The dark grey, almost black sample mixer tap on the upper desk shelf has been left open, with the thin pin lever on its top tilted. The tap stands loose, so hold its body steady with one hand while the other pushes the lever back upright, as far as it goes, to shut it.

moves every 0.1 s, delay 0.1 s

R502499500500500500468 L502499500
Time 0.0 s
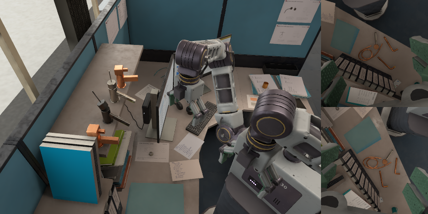C545 R520645390500600500562500421112e563636466 L554638327500600500562500421112e634629290

R497503503500502503500e493505505
R488510508499506508500e484515515
R478517514498510512500e478524523
R471522518497512515500e486525526
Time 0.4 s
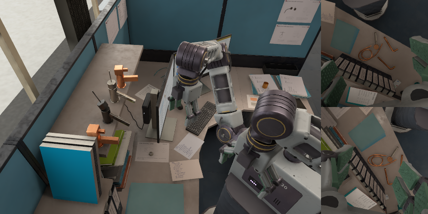C545 R516648392492600499557504418080e560639470 L554638326500600500562500421112e634629290

R468524520497513518500
R467525520497515519500e505522525
R467526520497515520500e510521523
R465527520497515520500e510521522
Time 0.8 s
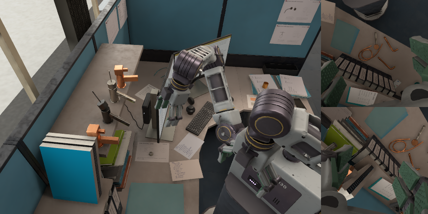C545 R500660401467594498536511407080e557650481 L553638327500600500562500421112e634629290

R465526521497515520500e507522520
R464527522497516520500e503524519
R465527522497515520500e499526517
R465526522497515520500
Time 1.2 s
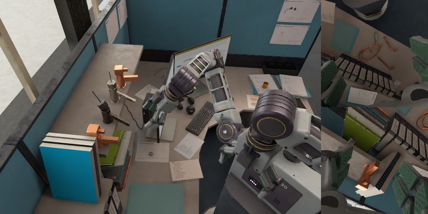C545 R484672410442581504511513401080e560660490 L554638327500600500562500421112e634629290

R466526522497515519500
R467526522497516519500 L504498499
R470524520497515519500
R473521518498513517500
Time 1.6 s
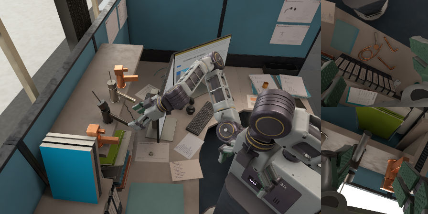C545 R469684419424563516486508401080e562667495 L553638327500600500562500421112e634629290

R477518516498511514500
R481514514498509512500
R488508510499506508500
R496503505
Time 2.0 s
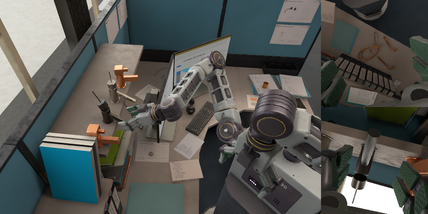C545 R459691425416548526471500404080e562666494 L554638327500600500562500421112e634629290

hold
hold
hold
hold
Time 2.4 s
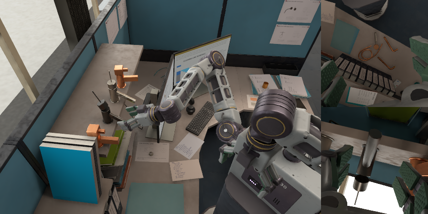C545 R458692425416547527470500405080e562665494 L554638327500600500562500421112e634629290

R502498500
R503497501
hold
hold
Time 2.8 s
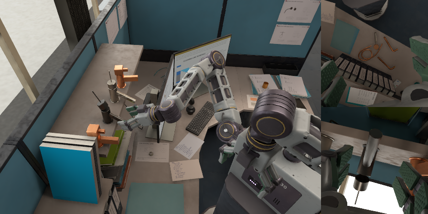C545 R458692426416547527469500405080e562665494 L553638327500600500562500421112e634629290

hold
R496499503501500505480
R488500507503500510500
R481501510505500513500
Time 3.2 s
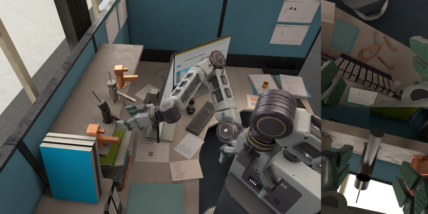C545 R457692427414543528469500405077e563665494 L554638327500600500562500421112e634629290

R477501512505500516500
R475502513505499517500
R474503513505499515500
R475502512503500511500
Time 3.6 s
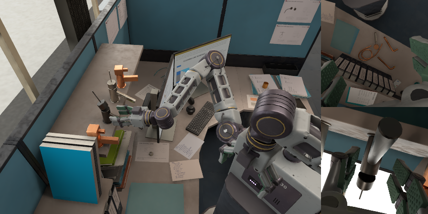C545 R446693432407521529470500405060e562664493 L554638327500600500562500421112e634629290

R477501510502500508500
R482500508
R487500505
R493498503
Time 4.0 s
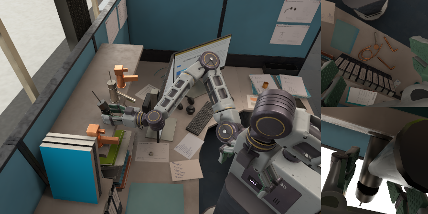C545 R436695436405511530470500405060e556666493 L553638327500600500562500421112e634629290

hold
R502498500
hold
R502498500500500501460 L501499499500500501460
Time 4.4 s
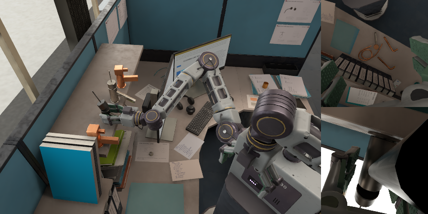C545 R434695436405511530470500405060e555666492 L554638327500600500562500421112e634629290

R502498500500500501460 L494500498502500502460
R502499500500500500460 L487501496504499504460
R501498499500500500460 L480501493506499506460
R501498499500500500490 L476501492507499507460
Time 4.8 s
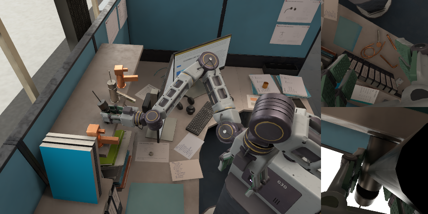C545 R434695436405510530470500405041e555666492 L549638326496600504562505422067e633630289

R501498499500500500490 L472502491508498508460e489506493
R502496500500500500490 L469503491509498509460e489507493
R502486500500499500500 L468502490509498509471e488508491
R502472499500498500500e507499502 L469502490509499509500e487509490
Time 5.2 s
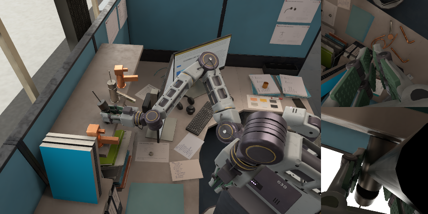C545 R434695436405511530470500405041e555666492 L536640322485598516562522425000e629633285

R503454498500497501500 L469501490509499510500e488510490
R506446496500496501500 L470502490509498510500e487511490
R509444490501494501500 L471501489509498510500e486512491
R510446482501491501500 L470501490509498510500e486512492
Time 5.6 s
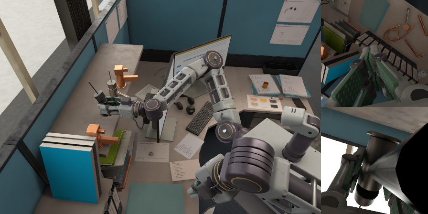C545 R434677435404511525475500403041e560665493 L521641318472592528560539430000e624637281

R512454472500489501500 L468502490510498510500e485513492
R514461464500487501500 L467502490510498510500
R517474457500485501500 L467502490509498510500
R519484452500484501500 L468502490509498510500
